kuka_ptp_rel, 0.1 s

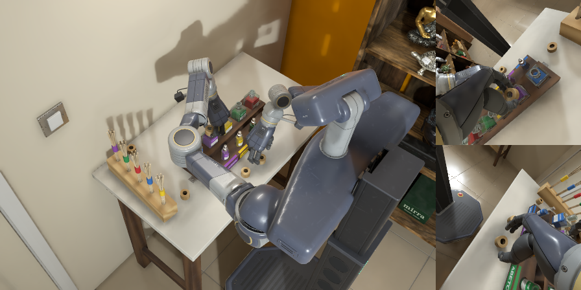R joints 72 64 -98 121 82 -75 -42, 312 -157 47, 0 -14 -99, 1 99 -14, 56, tips 15 12 124, 24 82 126, 7 82 125, -10 41 66, -22 39 60. L joints -14 90 -88 39 106 -108 -136, 481 -71 134, 21 -6 -98, 96 -19 22, 25, tips 21 -27 124, 24 -68 125, 5 -65 125, -10 -43 56, -22 -42 50. Torso joints 534. Base. Camera -169 692 1382, 38 -47 -80, -77 -64 1

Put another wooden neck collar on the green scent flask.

R: GRIP(55.7)
L: GRIP(10.2)
L: SET_thumb({thumb_x 1.1, thumb_y 0.9, thumb_z 0.5})
